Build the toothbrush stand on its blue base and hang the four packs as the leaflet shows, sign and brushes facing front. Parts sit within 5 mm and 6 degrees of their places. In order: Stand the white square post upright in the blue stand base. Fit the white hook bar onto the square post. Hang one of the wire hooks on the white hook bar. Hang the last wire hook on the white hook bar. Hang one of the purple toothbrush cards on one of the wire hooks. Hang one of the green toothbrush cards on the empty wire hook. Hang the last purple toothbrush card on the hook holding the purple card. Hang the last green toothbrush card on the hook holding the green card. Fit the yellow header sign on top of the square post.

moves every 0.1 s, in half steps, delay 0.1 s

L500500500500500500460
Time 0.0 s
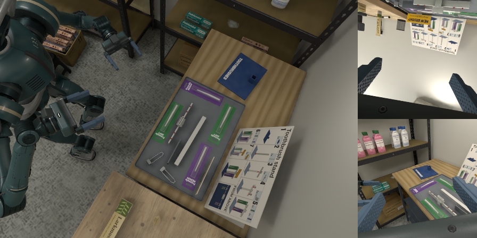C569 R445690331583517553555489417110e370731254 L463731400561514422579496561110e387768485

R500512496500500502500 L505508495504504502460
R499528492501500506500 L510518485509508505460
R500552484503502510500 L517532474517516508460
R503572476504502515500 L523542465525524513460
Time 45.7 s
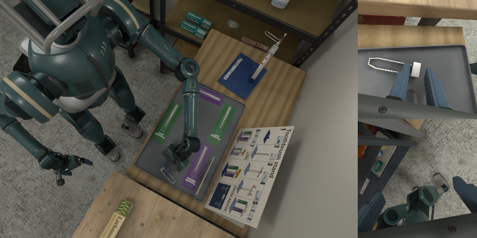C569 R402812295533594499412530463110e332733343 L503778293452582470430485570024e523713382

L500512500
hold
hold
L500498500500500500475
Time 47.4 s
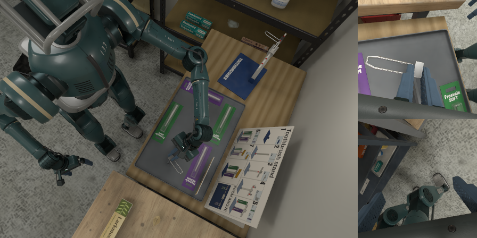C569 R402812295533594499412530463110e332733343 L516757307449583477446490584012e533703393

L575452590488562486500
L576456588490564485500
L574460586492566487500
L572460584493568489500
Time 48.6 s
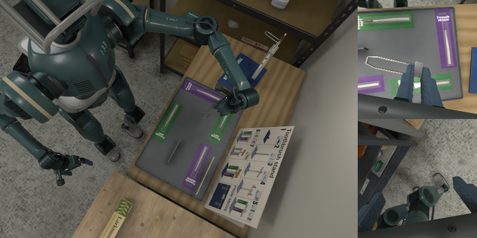C569 R402812295533594499412530463110e332733343 L560731358474591532578500563012e538675405

L568458569507568495500e495450522
L568458569507568495500e498466532
L568456567506566497500e500474536
L572454569508566499500e497474542
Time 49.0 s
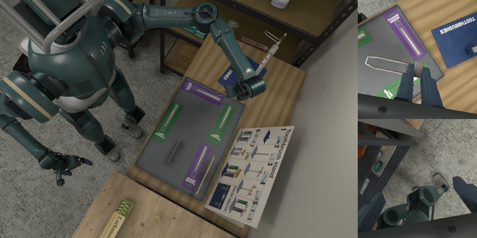C569 R402812295533594499412530463110e332733343 L575722372496590543598496519012e537667412

L574452572510568499500
L574450570512568499500
L576448572512566499500
L576448572514564500500
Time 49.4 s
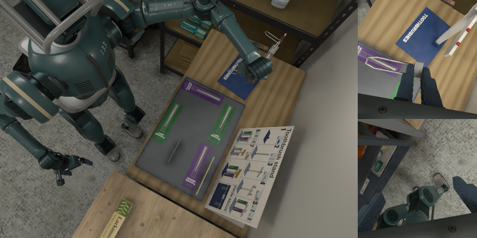C569 R402812295533594499412530463110e332733343 L591711388519587547595496469012e536662422

L568456565512556498500
L558466552510546497500
L540486537506528499500
L524504521
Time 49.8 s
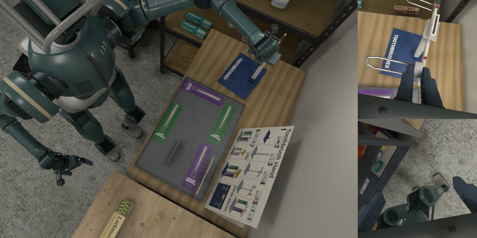C569 R402812295533594499412530463110e332733343 L603704399534583544580499440012e535660431

L511506509502502500500
hold
hold
hold
hold
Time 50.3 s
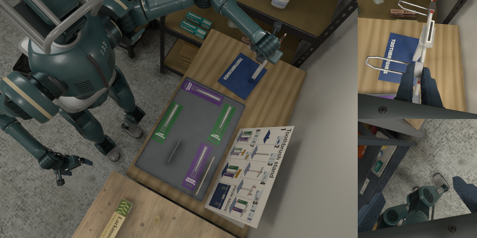C569 R402812295533594499412530463110e332733343 L605705401535583544579499439012e535661432

hold
L498502498
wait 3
L500502500
L502504496
L505506493500500498500
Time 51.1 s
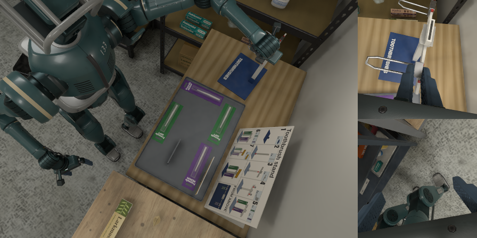C569 R402812295533594499412530463110e332733343 L605706400535583544579499439012e535661431

L505508491
L503508490
L503508492
L502508496
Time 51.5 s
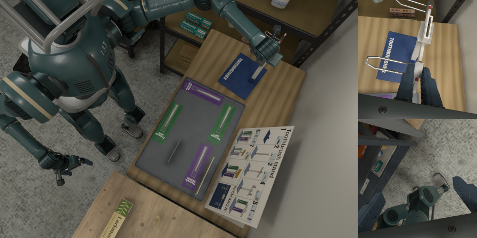C569 R402812295533594499412530463110e332733343 L606707398535582544579499439012e535662429

L502510498
L502510498
L502508496
L502508498
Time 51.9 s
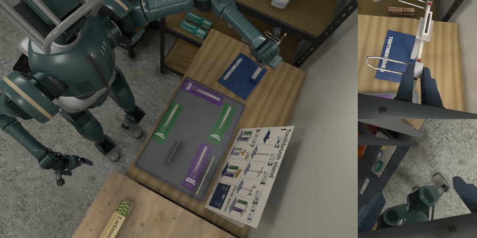C569 R402812295533594499412530463110e332733343 L606709398536582544579499439012e536663429

L502510498
L502512500
L500512500498500498500
L500512500
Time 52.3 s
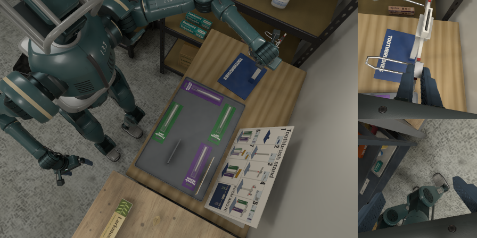C569 R402812295533594499412530463110e332733343 L607712398536582544579498439012e536664429

L500510500
L498510500
L498512500498500498500
L500512500
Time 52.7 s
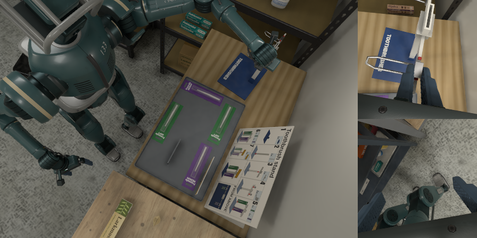C569 R402812295533594499412530463110e332733343 L606714398536582544579497439012e536664430

L502510500498500498500
L502508500
hold
L500500500
